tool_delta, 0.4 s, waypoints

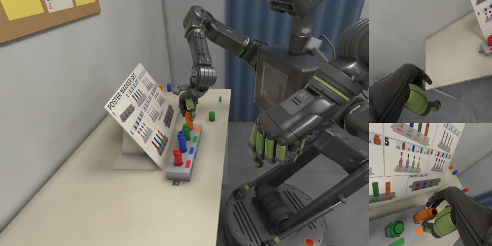R -23 493 838, 0 100 0, -52 0 86, 33, tips 15 23 124, 24 71 126, 7 71 125, -10 40 61, -22 40 55. L 139 299 332, 0 100 1, 99 0 12, 27, tips 15 -17 125, 15 -75 125, 6 -44 74, -10 -41 66, -21 -39 59. Base. Camera 599, -4 53 85, 100 8 0

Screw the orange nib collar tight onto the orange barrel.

R498501500500500402500t501500500i500500500m500499500r500500505l501500505 L501500499500500500500t500500500i500499500m500500500r500500500l500500500 B500500500
